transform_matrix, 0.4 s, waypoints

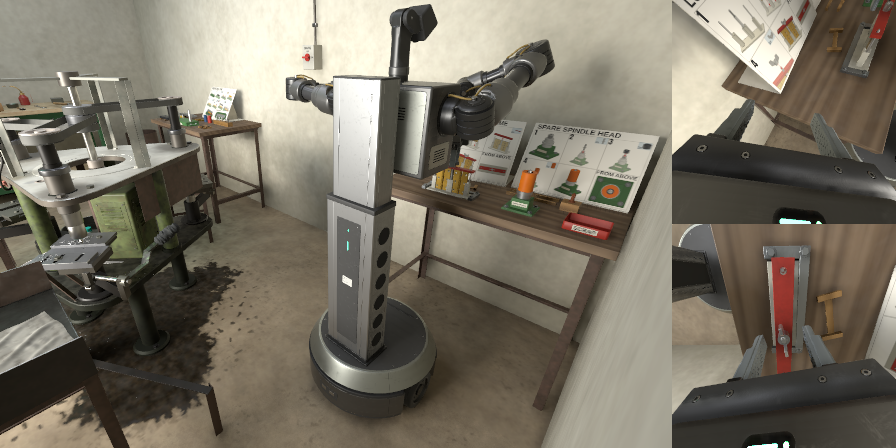R 399 -71 933, 0 -1 -100, 97 23 0, 52. L 474 309 1004, 47 -61 -63, -88 -31 -36, 79. Base. Camera -941 -677 1330, 65 62 -44, 69 -72 0
right matrix: -0.231 0.973 0.001 0.399 0.973 0.231 -0.009 -0.071 -0.009 -0.001 -1.000 0.933; gripper: 0.052
left matrix: -0.025 -0.881 0.473 0.474 -0.728 -0.308 -0.612 0.309 0.685 -0.360 -0.633 1.004; gripper: 0.079
base: 0.000 0.000 0.000

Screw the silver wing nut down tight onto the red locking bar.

right matrix: -0.227 0.974 0.001 0.399 0.974 0.227 -0.008 -0.070 -0.008 -0.001 -1.000 0.934; gripper: 0.013
